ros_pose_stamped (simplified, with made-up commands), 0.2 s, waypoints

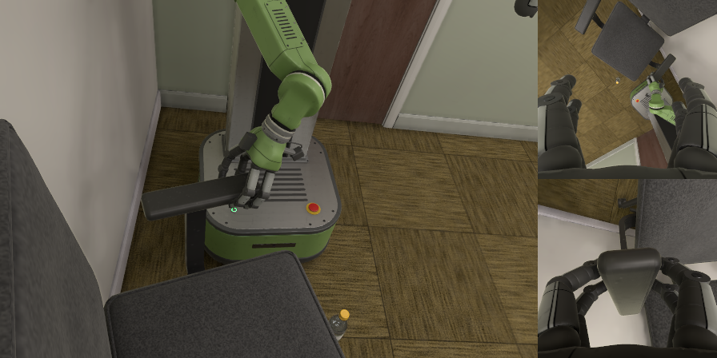R 395 -175 658, 19 -43 -88, 97 25 9, 47, tips 19 -29 146, 18 34 146, -18 37 146, -18 -33 146. L 622 -78 1229, 8 -12 -99, -67 -74 3, 126, tips 18 74 147, 18 -74 147, -18 -74 147, -18 74 147. Camera 956 -272 1352, -64 18 -75, 12 98 14
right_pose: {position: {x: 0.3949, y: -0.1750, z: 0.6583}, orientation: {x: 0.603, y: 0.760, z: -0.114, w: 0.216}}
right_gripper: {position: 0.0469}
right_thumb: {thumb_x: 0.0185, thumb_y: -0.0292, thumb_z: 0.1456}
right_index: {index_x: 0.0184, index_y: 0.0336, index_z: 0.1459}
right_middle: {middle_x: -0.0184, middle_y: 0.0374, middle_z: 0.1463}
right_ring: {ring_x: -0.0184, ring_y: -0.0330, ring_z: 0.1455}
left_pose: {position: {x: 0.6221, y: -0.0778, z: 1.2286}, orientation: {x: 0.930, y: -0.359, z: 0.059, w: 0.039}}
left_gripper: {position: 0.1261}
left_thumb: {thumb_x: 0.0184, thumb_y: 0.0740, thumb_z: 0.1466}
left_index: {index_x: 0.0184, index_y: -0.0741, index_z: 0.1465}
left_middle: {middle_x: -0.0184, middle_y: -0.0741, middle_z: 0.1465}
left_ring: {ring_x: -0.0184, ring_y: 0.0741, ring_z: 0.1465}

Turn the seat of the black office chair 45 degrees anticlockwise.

right_pose: {position: {x: 0.3948, y: -0.1738, z: 0.6600}, orientation: {x: 0.606, y: 0.758, z: -0.112, w: 0.214}}
right_gripper: {position: 0.0324}
right_thumb: {thumb_x: 0.0184, thumb_y: -0.0039, thumb_z: 0.1363}
right_index: {index_x: 0.0184, index_y: -0.0045, index_z: 0.1320}
right_middle: {middle_x: -0.0184, middle_y: -0.0025, middle_z: 0.1327}
right_ring: {ring_x: -0.0184, ring_y: 0.0050, ring_z: 0.1318}
left_pose: {position: {x: 0.6216, y: -0.0778, z: 1.2288}, orientation: {x: 0.930, y: -0.359, z: 0.060, w: 0.039}}
